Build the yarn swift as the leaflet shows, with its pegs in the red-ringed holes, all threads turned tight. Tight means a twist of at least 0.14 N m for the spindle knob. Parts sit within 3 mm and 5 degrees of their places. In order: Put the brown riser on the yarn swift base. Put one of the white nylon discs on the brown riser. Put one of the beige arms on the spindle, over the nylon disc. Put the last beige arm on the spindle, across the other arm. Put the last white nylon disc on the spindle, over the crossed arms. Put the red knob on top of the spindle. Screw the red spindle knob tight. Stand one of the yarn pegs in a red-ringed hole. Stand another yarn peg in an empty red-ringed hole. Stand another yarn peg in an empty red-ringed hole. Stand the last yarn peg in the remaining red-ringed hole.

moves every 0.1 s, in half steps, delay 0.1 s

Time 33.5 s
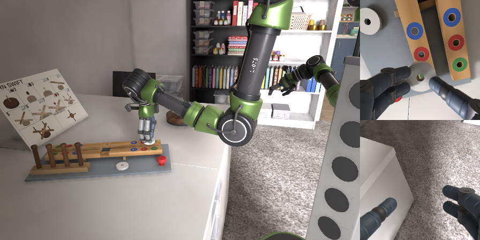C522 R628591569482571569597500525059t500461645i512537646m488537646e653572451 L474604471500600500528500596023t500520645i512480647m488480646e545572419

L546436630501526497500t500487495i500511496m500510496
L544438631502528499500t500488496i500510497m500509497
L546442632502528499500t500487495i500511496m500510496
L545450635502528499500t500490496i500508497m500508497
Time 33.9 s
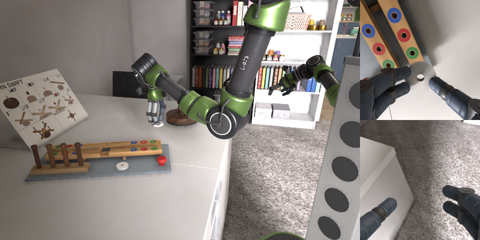C522 R628591569482571569597500525059t500461645i512537646m488537646e653572451 L481594492500600500541500591023t500520645i512480647m488480646e539570427

L546458637502528499500
L546468638502528499500m500508498
L547478640502528499500t500489496i500509497
L548486642502526499500t500490497
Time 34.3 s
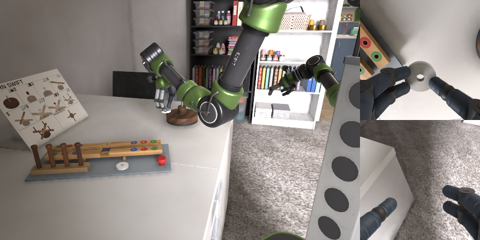C522 R628591569482571569597500525059t500461645i512537646m488537646e653572451 L488588513500600500555500584024t500520645i512480647m488480646e533567439

L550492642502526499500t500489496i500510497m500509497
L550496642502526499500t500487496i500511497m500510497
L549496640502526499500t500486495i500512496m500512496
L546498638502526499500
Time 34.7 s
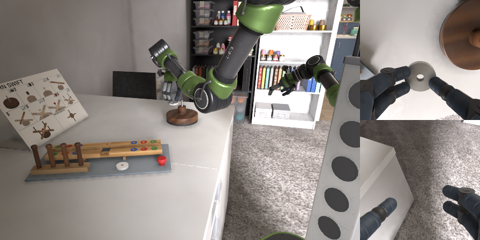C522 R628591569482571569597500525059t500461645i512537646m488537646e653572451 L495587535501600500566500575023t500520645i512480647m488480647e530560453

L544496633502526499500
L537498612502522499500
L530496587502518499500
L520498552
